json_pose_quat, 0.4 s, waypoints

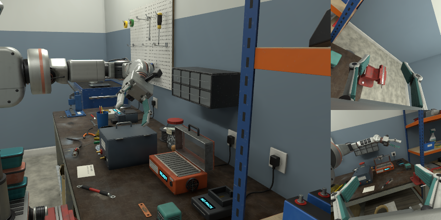R 393 -50 392, 14 99 -7, 99 -15 -2, 144. L 629 521 370, 82 -40 -41, -7 -78 63, 90. Camera 1440 261 572, -89 41 -22, 41 91 0
{"right": {"position": [0.393, -0.050, 0.392], "rotation": [0.452, -0.559, -0.473, -0.511], "gripper": 0.144}, "left": {"position": [0.629, 0.521, 0.370], "rotation": [0.309, 0.830, 0.125, 0.446], "gripper": 0.090}}

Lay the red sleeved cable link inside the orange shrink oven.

{"left": {"position": [0.614, 0.484, 0.268], "rotation": [0.330, 0.789, 0.158, 0.494], "gripper": 0.084}}
